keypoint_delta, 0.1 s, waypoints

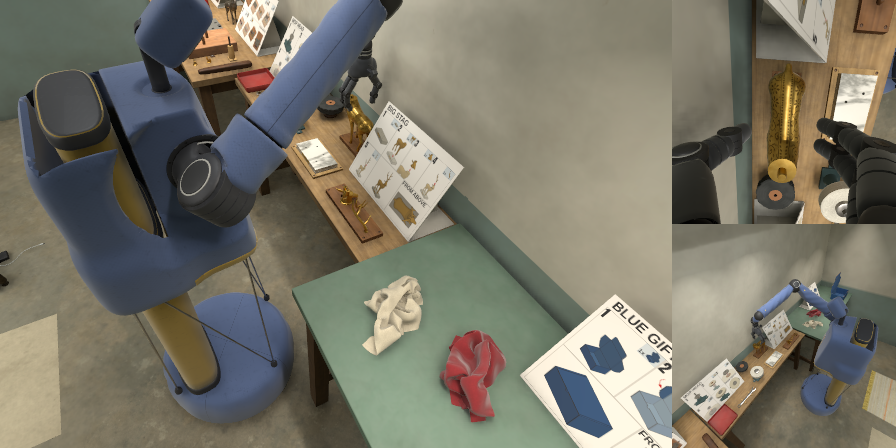R 111 785 1405, 0 100 0, -89 0 -45, 84, tips 0 -54 177, 15 52 178, -15 52 178. Base. Camera 1773, 2 72 69, 100 -2 0

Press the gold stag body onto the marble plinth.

R501540500488500495508500505t500505500i500495500m500494500 B500500500
